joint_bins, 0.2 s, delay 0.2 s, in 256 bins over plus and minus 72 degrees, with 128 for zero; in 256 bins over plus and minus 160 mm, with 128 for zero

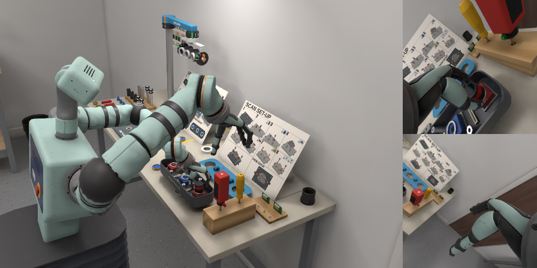R joints 46 132 -8 100 152 -90 42, 391 -404 1263, 0 1 -100, 100 0 0, 81, tips 13 -10 103, 18 89 104, 3 90 105. L joints 89 28 -77 101 75 -96 115, 501 -53 892, -1 -1 -100, -99 17 1, 43, tips 13 -11 105, 18 -67 106, 4 -68 106. Torso joints 210. Base. Camera -110 -1119 1746, 45 77 -46, 87 -50 1

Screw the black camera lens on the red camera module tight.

128 128 128 128 128 128 128 255 128 128 128 128 128 128 128 128 128 131 124 126 123 137 120 145 138 128 128 128 128 128 128 128 128 128 128 128 128 128
